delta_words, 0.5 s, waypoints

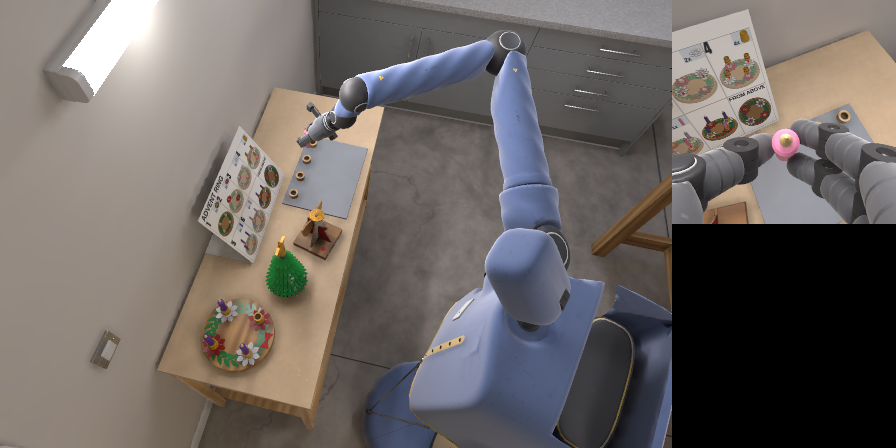R -80 1205 1015, -43 81 40, 67 -1 74, 10, tips 0 -18 176, 15 14 178, -15 14 177. Base. Camera 1576, 1 87 49, 100 -1 0

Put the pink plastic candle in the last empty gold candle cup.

R right 11 up 121 near 169 tipnear 5 ccw 4 close 10t500508497i500492497m500496498
